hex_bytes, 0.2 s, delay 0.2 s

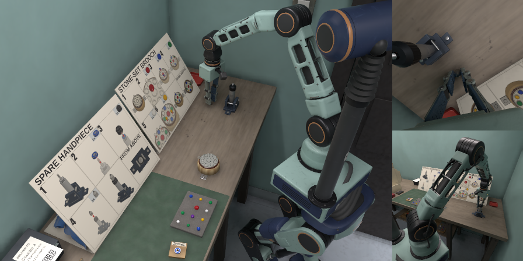R 60 1035 1298, -1 100 0, -70 0 -72, 21. Camera 1914, 0 69 73, 100 0 0

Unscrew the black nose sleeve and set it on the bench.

7FF7FE80D800800800C15
